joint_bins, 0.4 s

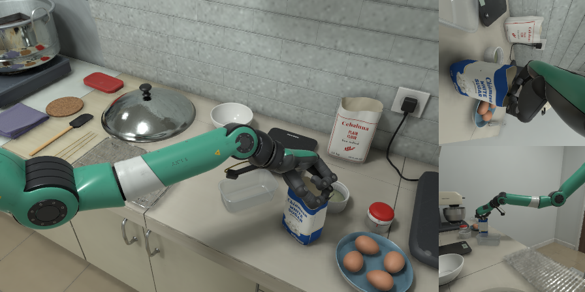R joints 37 37 59 -30 -40 -35, 685 -590 147, -17 -80 -57, 98 -18 -5, 0, tips 24 43 133, 28 67 135, 9 55 88. Camera 79 -635 754, 68 37 -63, 48 -87 1

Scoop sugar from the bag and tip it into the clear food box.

133 136 128 154 115 113 1 128 128 128 128 128 128 128 128 128
